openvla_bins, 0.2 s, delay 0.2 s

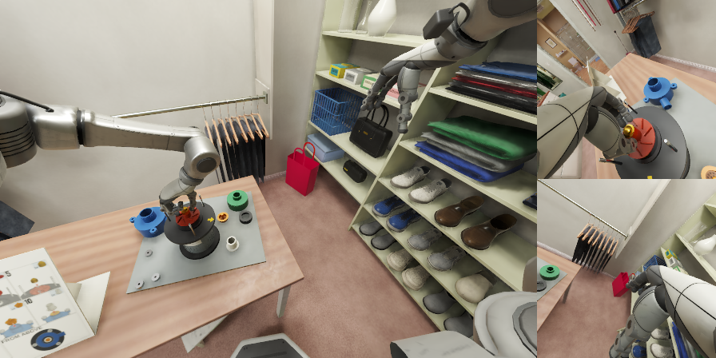R 261 -146 409, 0 74 68, -13 -67 73, 104, tips 9 -10 133, 25 112 135, 7 113 135, -11 113 131. L -281 100 598, 0 74 68, 96 -18 20, 29, tips 15 -28 134, 26 -74 135, 7 -73 135, -11 -43 71. Base. Camera 699, 0 -73 -68

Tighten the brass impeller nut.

128 128 128 128 128 128 255 128 128 128 128 128 128 128 128 128 128 128 128 129 128 128 128 175 172 46 128 134 128 128 128 128 128 127 128 128 128 128 128 128 128
